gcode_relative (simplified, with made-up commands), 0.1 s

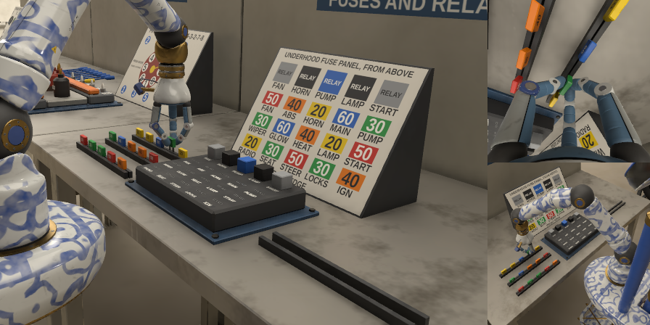R 505 250 925, 0 -1 -100, 100 0 0, 4, tips 0 -14 146, 6 6 144, -6 5 144. Base. Camera -113 -846 1258, 58 76 -29, 80 -60 3

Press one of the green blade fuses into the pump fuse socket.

G91 G1 X-0.7 Y-9.1 Z14.9 A0.0 B0.0 C0.0 S0.0
